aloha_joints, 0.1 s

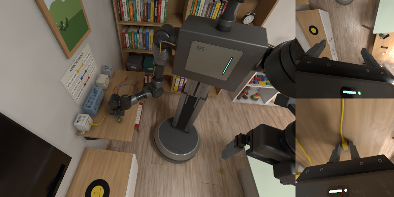R joints 4 0 35 94 35 -96 -93, 360 -475 17, 10 5 -99, -39 92 1, 28. L joints 137 -6 -143 54 -84 69 129, 590 143 636, 0 0 -100, 0 100 0, 110. Torso joints 928. Base. Camera 754 -43 969, -56 -26 -79, -42 91 0
[2.395, -0.100, -2.494, 0.936, -1.465, 1.209, 2.244, 1.00, 0.072, 0.000, 0.617, 1.644, 0.613, -1.672, -1.624, 0.25, 0.928, 0.000, 0.000, 0.000]

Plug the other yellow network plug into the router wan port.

[2.394, -0.100, -2.495, 0.935, -1.464, 1.210, 2.244, 1.00, 0.075, -0.005, 0.624, 1.636, 0.610, -1.660, -1.630, 0.25, 0.928, 0.000, 0.000, 0.000]
